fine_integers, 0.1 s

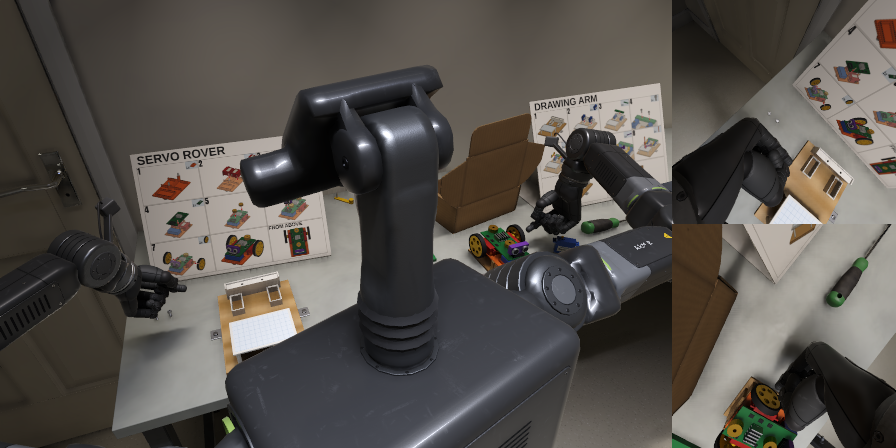R 298 -647 59, 23 72 -66, -19 -63 -75, 0, tips 21 44 81, 18 47 124, 6 44 74, -10 40 66, -22 39 60. L 511 117 118, -3 -80 -60, -61 -47 64, 0, tips 21 -44 80, 17 -48 125, 6 -43 74, -10 -40 66, -22 -39 60. Base. Camera -156 168 667, 70 -42 -57, -54 -84 -4
29770,-64692,5929,-22708,3349,-1649,0,2079,4375,8054,1762,4678,12421,605,4378,7435,-998,3985,6609,-2222,3861,5968,51052,11652,11771,21150,-7394,3324,0,2099,-4400,8032,1713,-4812,12461,609,-4348,7434,-1008,-4004,6631,-2232,-3877,5973,0,0,0

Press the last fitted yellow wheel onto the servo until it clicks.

29504,-64892,7242,-22711,3350,-1652,0,2075,4387,8060,1739,4772,12473,604,4378,7425,-1000,3985,6600,-2155,3862,6037,51055,11645,11760,21156,-7397,3321,0,2096,-4411,8036,1699,-4793,12485,615,-4323,7387,-989,-3981,6679,-2217,-3886,5990,3,16,4
